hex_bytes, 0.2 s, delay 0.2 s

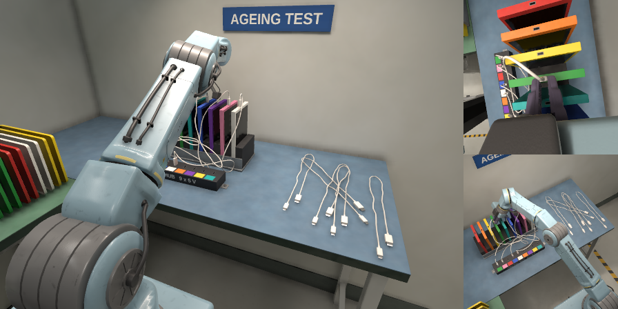R -158 236 947, -56 79 23, 37 -1 93, 11. Camera 1271, 0 45 89, 100 0 0

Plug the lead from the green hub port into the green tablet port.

8017FE7F8800800800A52
